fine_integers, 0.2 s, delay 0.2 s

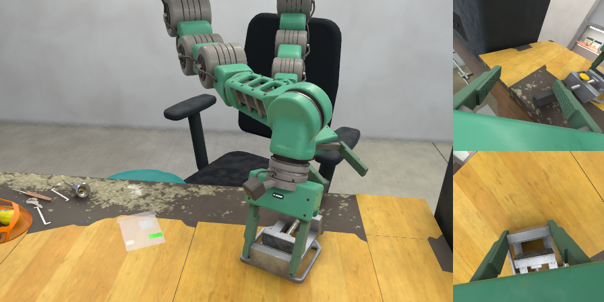R 658 -576 25, 11 -33 -94, -95 -31 0, 72. L 600 -297 50, 93 -19 -31, -20 -98 0, 104. Base. Camera 1013 -986 496, -67 59 -45, 66 75 0
65833,-57609,2480,23568,-17030,4207,7167,59976,-29750,4959,24386,-2466,17666,10368,0,0,0

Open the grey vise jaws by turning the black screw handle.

65666,-57413,1742,23567,-17074,4119,6188,65642,-27624,2612,24464,-2545,17665,10400,2,7,-4
